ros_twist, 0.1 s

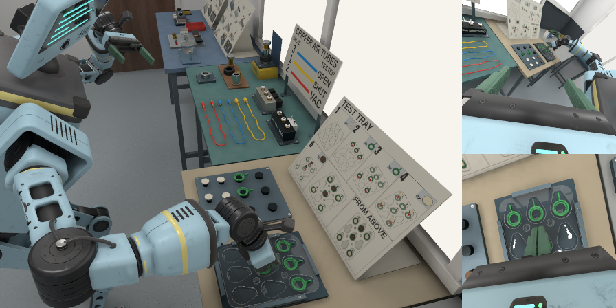R 526 -597 37, 46 -10 -88, -22 -98 0, 1. L 396 112 297, 30 -89 -35, -84 -42 35, 110. Base. Camera 238 -961 735, 33 70 -63, 91 -42 0

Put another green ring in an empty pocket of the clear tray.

right_twist: {linear: {x: 0.003, y: 0.006, z: -0.051}, angular: {x: 0.00, y: 0.00, z: 0.00}}
right_gripper: {position: 0.000}
left_twist: {linear: {x: 0.000, y: 0.000, z: 0.000}, angular: {x: 0.00, y: 0.00, z: 0.00}}
left_gripper: {position: 0.110}
cmd_vel: {linear: {x: 0.000, y: 0.000}, angular: {z: 0.00}}
